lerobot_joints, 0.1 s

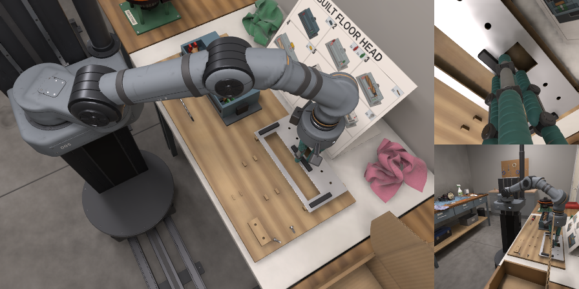R joints -41 -19 63 54 -21 74 -141, 430 529 45, 0 0 -100, 0 100 0, 22. Torso joints 791. Base. Camera 652 127 894, -39 22 -89, 49 87 0
{"j1.pos": -41.1, "j2.pos": -18.5, "j3.pos": 63.3, "j4.pos": 54.0, "j5.pos": -21.0, "j6.pos": 74.1, "j7.pos": -140.8, "grip.pos": 17, "t1.pos": 790.8, "forward.pos": 0.0, "left.pos": 0.0, "turn_left.pos": 0.0}

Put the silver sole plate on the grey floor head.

{"j1.pos": -40.7, "j2.pos": -19.7, "j3.pos": 60.1, "j4.pos": 56.5, "j5.pos": -21.3, "j6.pos": 74.8, "j7.pos": -140.2, "grip.pos": 10, "t1.pos": 790.9, "forward.pos": -0.1, "left.pos": 0.0, "turn_left.pos": 0.0}
